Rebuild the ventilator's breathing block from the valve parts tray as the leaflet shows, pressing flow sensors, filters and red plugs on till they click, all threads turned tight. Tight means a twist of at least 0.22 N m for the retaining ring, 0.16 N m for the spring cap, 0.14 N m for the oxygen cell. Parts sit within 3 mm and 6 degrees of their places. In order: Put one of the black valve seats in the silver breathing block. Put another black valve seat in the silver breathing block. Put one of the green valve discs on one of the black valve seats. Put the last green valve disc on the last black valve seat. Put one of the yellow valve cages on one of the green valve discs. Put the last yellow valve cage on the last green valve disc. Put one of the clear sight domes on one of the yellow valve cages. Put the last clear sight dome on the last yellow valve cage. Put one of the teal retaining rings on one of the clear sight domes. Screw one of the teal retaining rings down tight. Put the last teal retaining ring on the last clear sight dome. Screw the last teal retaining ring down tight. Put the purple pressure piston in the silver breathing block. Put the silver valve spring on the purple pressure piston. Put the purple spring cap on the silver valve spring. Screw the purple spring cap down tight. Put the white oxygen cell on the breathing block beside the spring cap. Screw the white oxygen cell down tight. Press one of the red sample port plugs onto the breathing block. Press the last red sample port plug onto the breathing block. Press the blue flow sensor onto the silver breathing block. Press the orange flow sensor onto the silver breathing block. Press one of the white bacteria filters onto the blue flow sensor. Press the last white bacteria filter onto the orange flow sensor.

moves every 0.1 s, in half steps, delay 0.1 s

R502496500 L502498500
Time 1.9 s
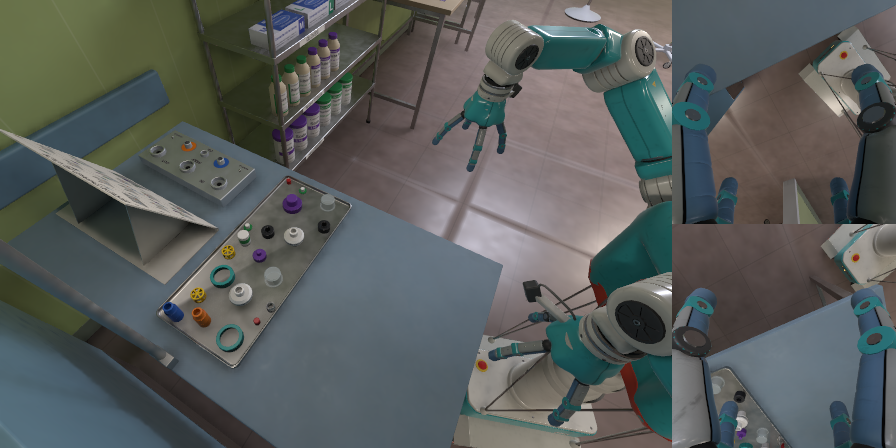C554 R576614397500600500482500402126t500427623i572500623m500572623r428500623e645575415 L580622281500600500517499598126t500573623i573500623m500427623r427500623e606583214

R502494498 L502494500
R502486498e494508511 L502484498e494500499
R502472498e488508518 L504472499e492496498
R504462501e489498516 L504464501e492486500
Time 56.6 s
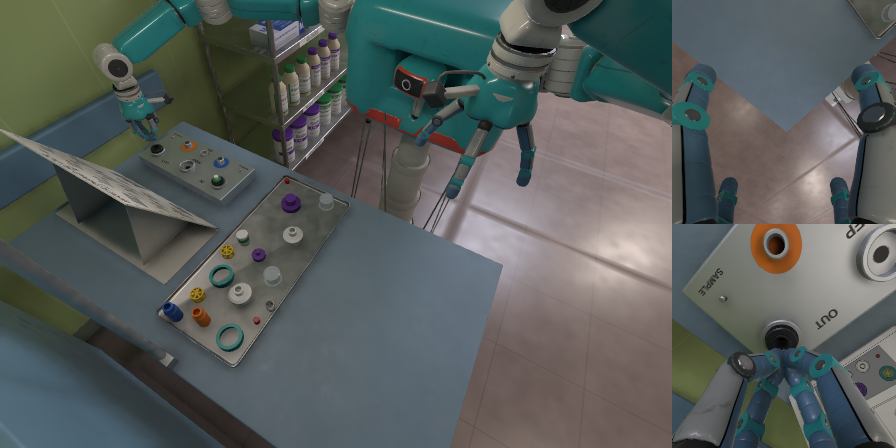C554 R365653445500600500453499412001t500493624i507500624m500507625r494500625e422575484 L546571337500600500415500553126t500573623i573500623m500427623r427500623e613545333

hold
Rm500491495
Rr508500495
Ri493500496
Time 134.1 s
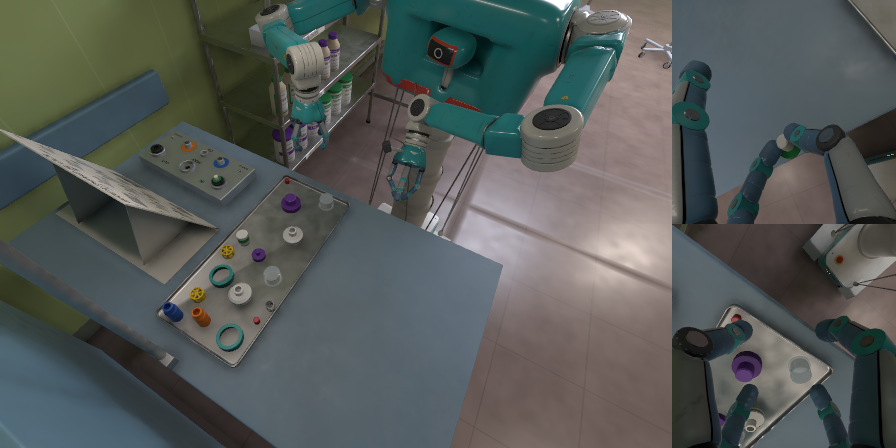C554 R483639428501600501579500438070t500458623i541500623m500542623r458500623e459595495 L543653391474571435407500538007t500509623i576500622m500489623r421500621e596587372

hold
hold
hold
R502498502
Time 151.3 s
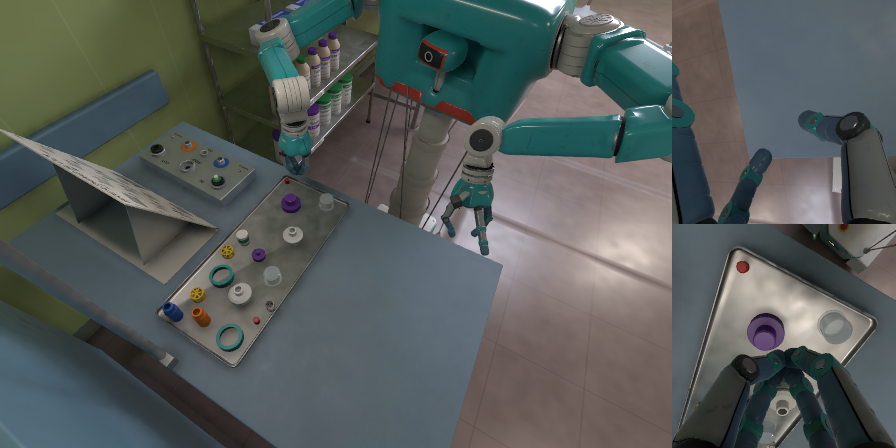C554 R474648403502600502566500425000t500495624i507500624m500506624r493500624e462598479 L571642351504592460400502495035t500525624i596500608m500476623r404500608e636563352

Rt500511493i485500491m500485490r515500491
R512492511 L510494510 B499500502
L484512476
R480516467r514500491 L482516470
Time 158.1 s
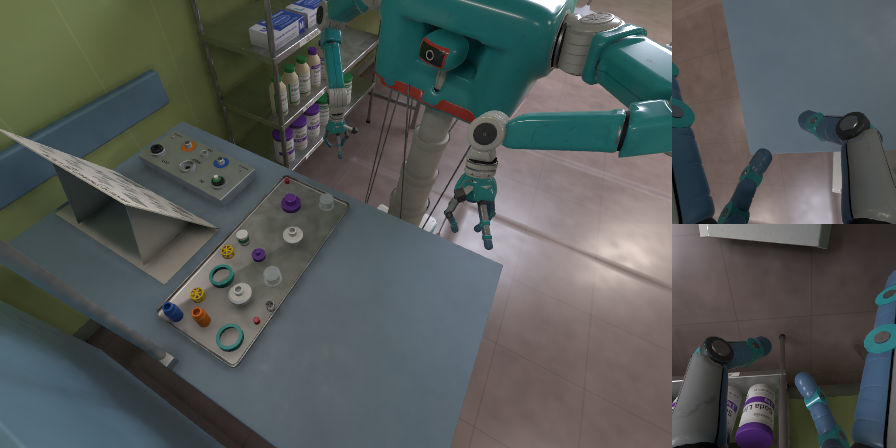C554 R505721523500600500402500480032t500477623i592500612m500523623r407500612e497621578 L574639356502591458400500495035t500525624i596500608m500476623r404500608e635564351

hold
hold
B500499503
B500499512
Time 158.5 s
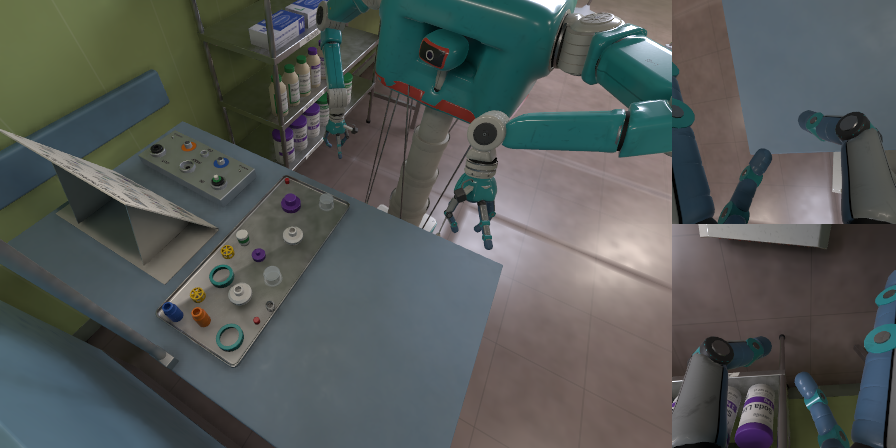C554 R505721523500600500402500480032t500477623i592500612m500523623r407500612e497621578 L574639356502591458400500495035t500525624i596500608m500476623r404500608e635564351

B500499525
R500498498 L504498501 B500500538
B500501548
L502498498 B500501559
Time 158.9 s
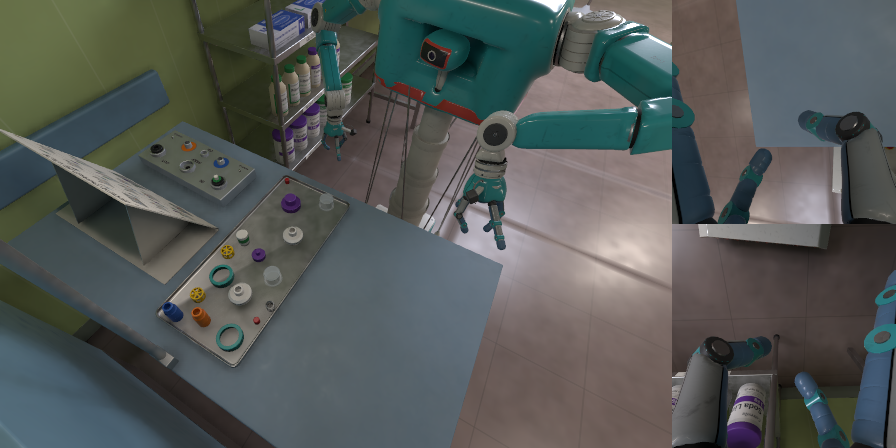C554 R501721517500600499404500473032t500477623i592500612m500523623r407500612e488621569 L584639356506591458401500487035t500525624i596500608m500476623r404500608e647564357

B501502568
B501503573
B500505576
R500498498 B500506579
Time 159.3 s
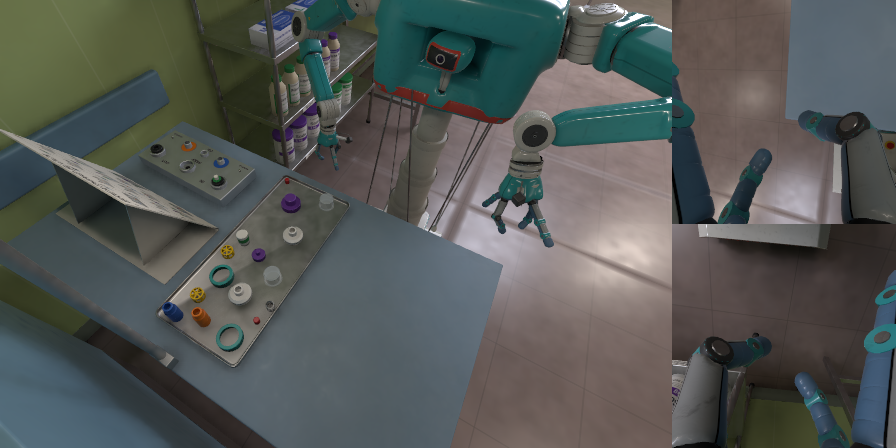C554 R495721500500600500411500455032t500477623i592500612m500523623r407500612e471621548 L607639358513591460405500468035t500525624i596500608m500476623r404500608e669563372

L502498502 B500508579
B501510574
B500511568
B500512561
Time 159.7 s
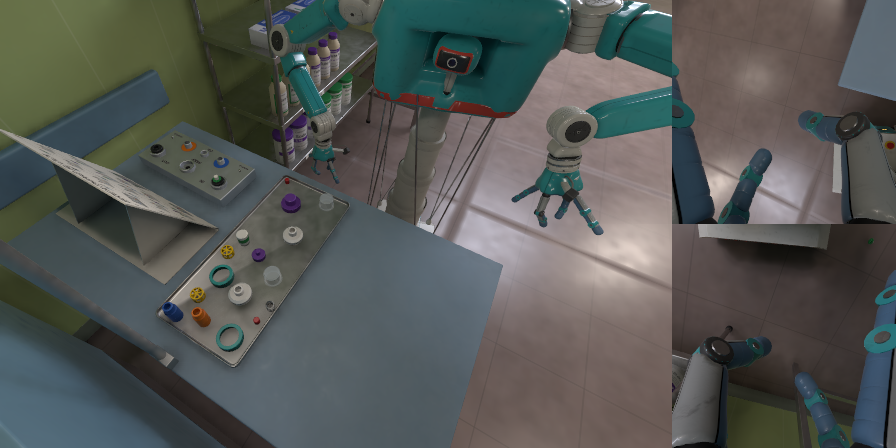C554 R491721479500600500423500436032t500477623i592500612m500523623r407500612e458621521 L632639365522591464414500448035t500525624i596500608m500476623r404500608e689564393

L498496502 B501514552
R500498502 B502516542
B502516529
B502517516
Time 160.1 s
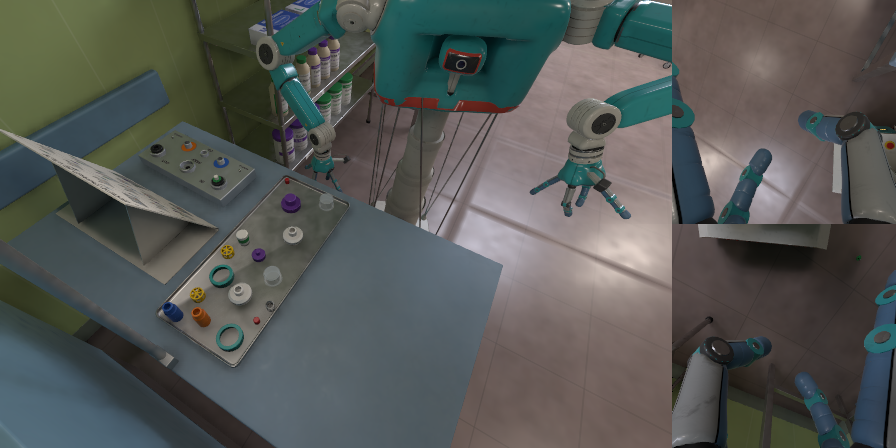C554 R491721467500600500432500426032t500477623i592500612m500523623r407500612e453621506 L646639373527591467422500437035t500525624i596500608m500476623r404500608e698563406

R499498504 L496496501
L498496502
hold
R500498500
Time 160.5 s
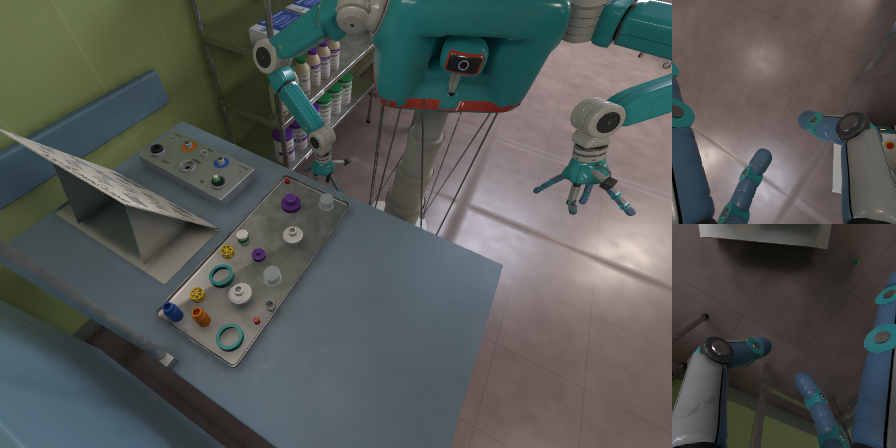C554 R491721465500600500434500425032t500477623i592500612m500523623r407500612e453621505 L647639374527591468423500436035t500525624i596500608m500476623r404500608e699564407

hold
hold
hold
B500500500
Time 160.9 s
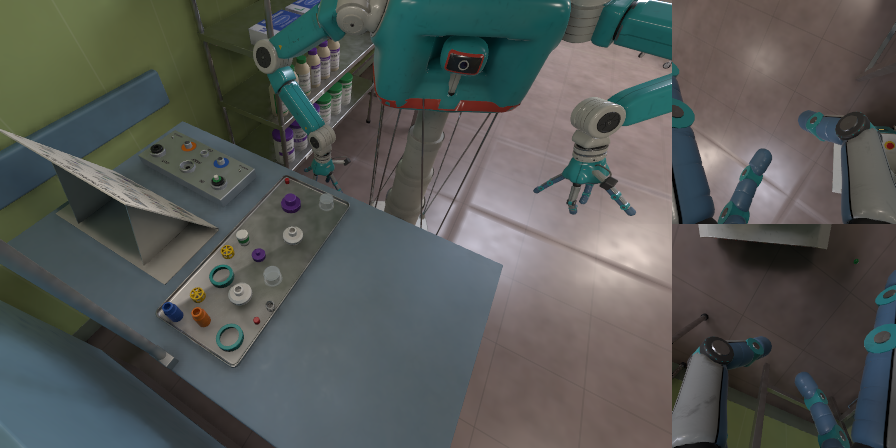C554 R491721465500600500434500425032t500477623i592500612m500523623r407500612e453621505 L647639374527591468423500436035t500525624i596500608m500476623r404500608e699563407

R500502500 L500502500
R500508502e507514507 L501508504e504520501
R500514502e507522514 L498514502e506534501
R500520502e507528514 L498522498e504540501
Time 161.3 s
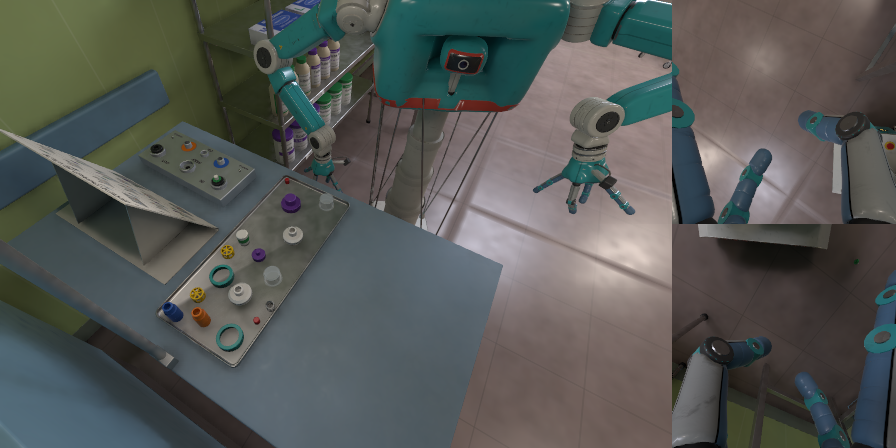C554 R491723466500600500434500425032t500477623i592500612m500523623r407500612e453624506 L648641375527591468424500436035t500525624i596500608m500476623r404500608e699567408

R500526502e508532510 L500526498e504542501
R500534502e508538510 L500532502e504548501
R500540500e509544508 L500540502e504554501
R500544500e509546508 L498544500e502558498
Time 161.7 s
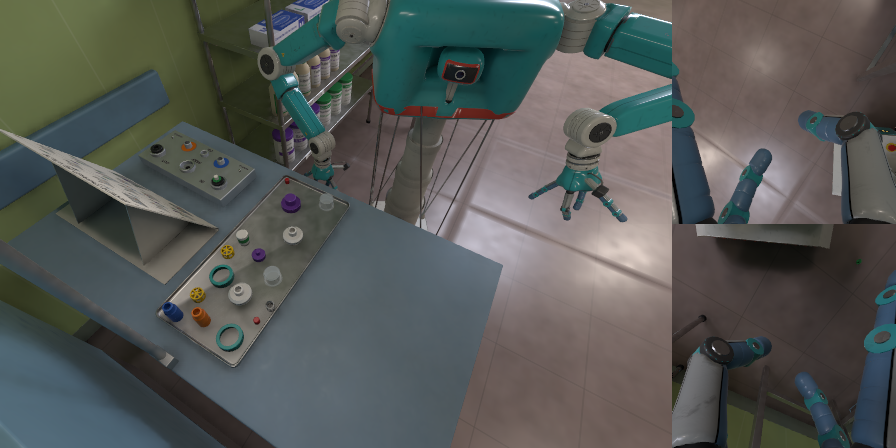C554 R491730465501600500434500425032t500477623i592500612m500523623r407500612e455632508 L648648374527591468424500436035t500525624i596500608m500476623r404500608e700578408

R500546502e511548508 L500546500e502558498
R500546502e509548506 L500546500e502556498
R500542502e507546506 L500542502e502552500
R500540500e505544505 L500540502e502550498
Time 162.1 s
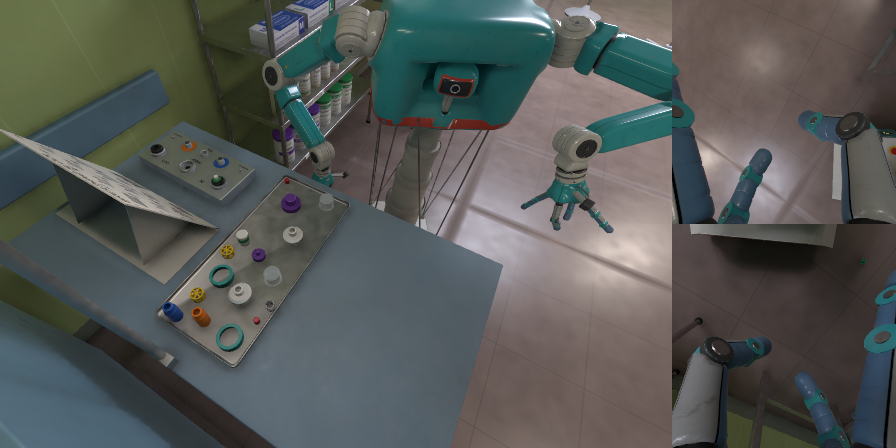C554 R491740465501600500434500425032t500477623i592500612m500523623r407500612e457642510 L647659374527591468423500436035t500525624i596500608m500476623r404500608e701590407

R500540500e505544503 L502540502e504550501
R500540500e505542503 L502540502e504550501
R500536500e504540503 L502536500e502546498
R500536500e504542503 L500538500e502548498
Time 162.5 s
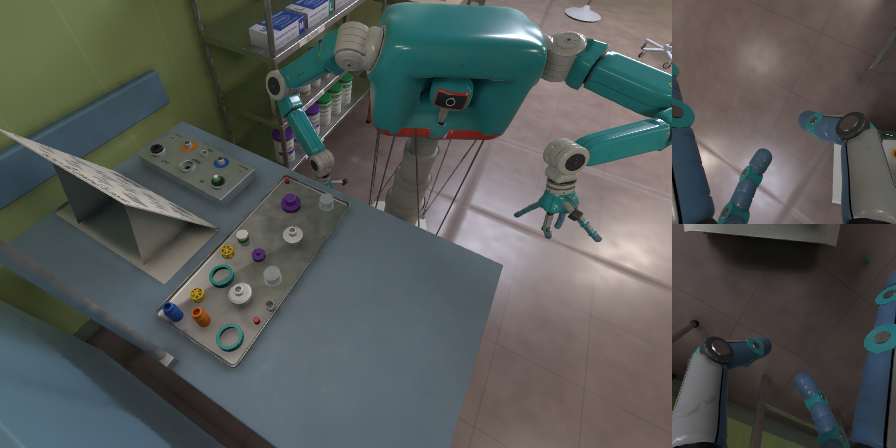C554 R491749466501600500434500425032t500477623i592500612m500523623r407500612e458651511 L647668374527591468423500436035t500525624i596500608m500476623r404500608e701600407

R500540500e505544503 L500540502e502550498
R502540500e505544503 L502540502e502550498
R500536502e504540503 L502536500e502546498
R500540502e504542503 L500540500e503550496
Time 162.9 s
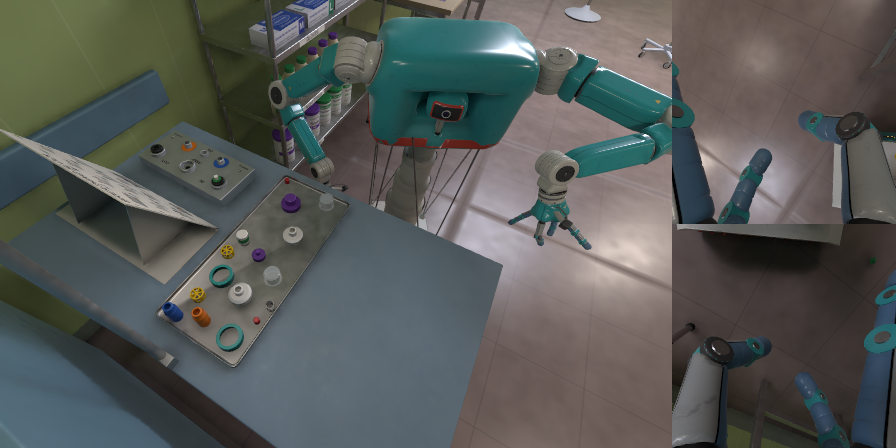C554 R491758466501600500434500425032t500477623i592500612m500523623r407500612e459660511 L648677374527591468423500436035t500525624i596500608m500476623r404500608e702611407

R500544500e506546501 L500544500e501552496
R500542500e506544501 L500542502e503552496
R500538502e505540503 L500538502e503548496
R500536502e505540503 L500538500e503546496
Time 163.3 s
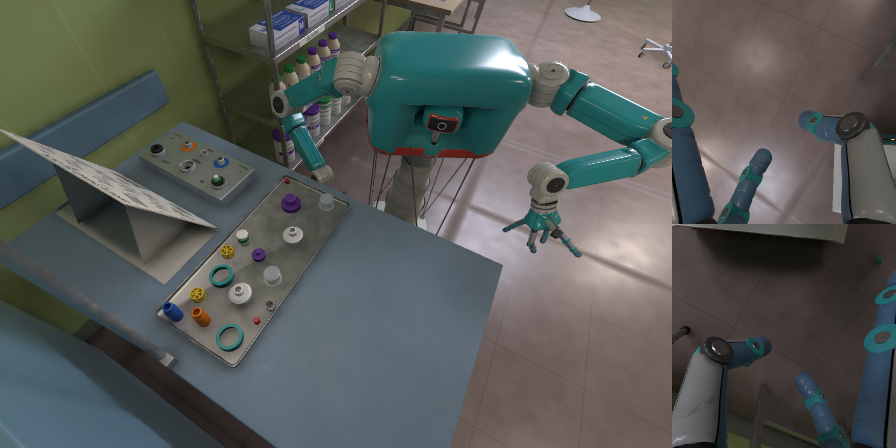C554 R491768466501600500434500425032t500477623i592500612m500523623r407500612e460669512 L647686374527591468423500436035t500525624i596500608m500476623r404500608e702622406

R500536500e504540501 L500538500e503548496
R500538500e504542501 L500538500e503548496
R500540500e506544501 L500540502e503550496
R500540500e506544501 L500540502e503550496
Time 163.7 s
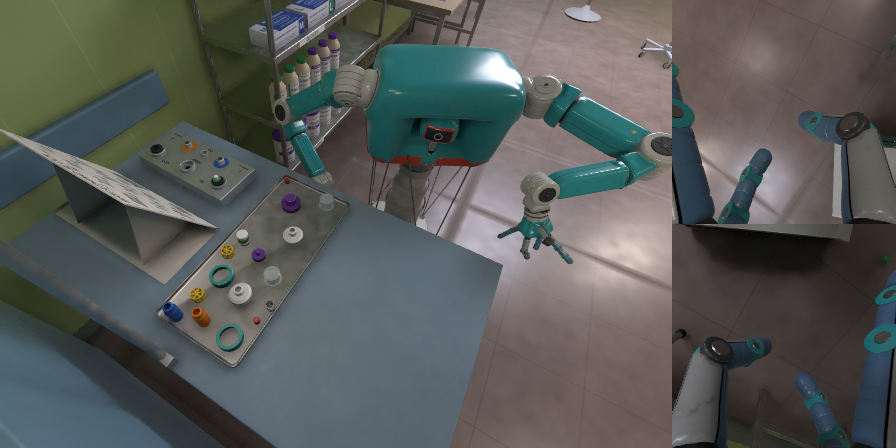C554 R491776466501600500434500425032t500477623i592500612m500523623r407500612e461678512 L647695374527591468423500436035t500525624i596500608m500476623r404500608e703632405

R500542500e506542501 L500540500e503552496
R500540502e506542501 L500540500e501550496
R500540502e506542501 L500542502502500500500e501550494
R500538500502500500500e504540501 L500538500e501548494
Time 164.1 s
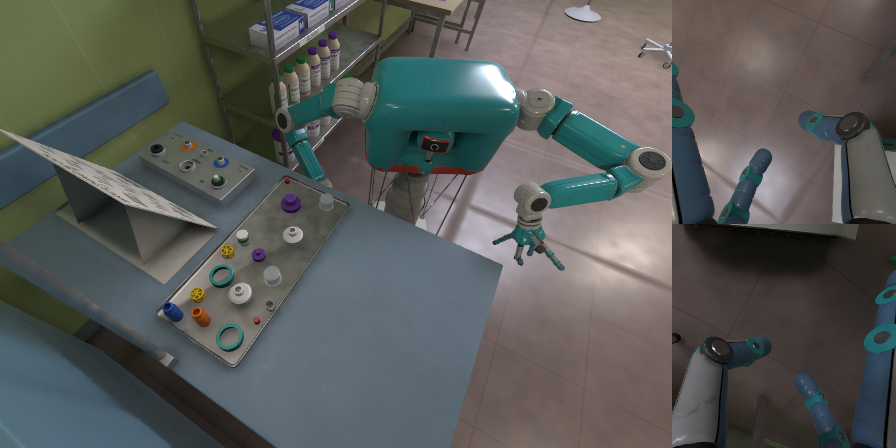C554 R491786466501600500434500425032t500477623i592500612m500523623r407500612e462687513 L647705374527591468423500436035t500525624i596500608m500476623r404500608e703643404

R500540500e504542499 L500538500e501550494
R500540500e506542501 L500540500e501552494
R500540500e505540503 L502540500e501552494
R502540500e506540501 L502542502e501554494
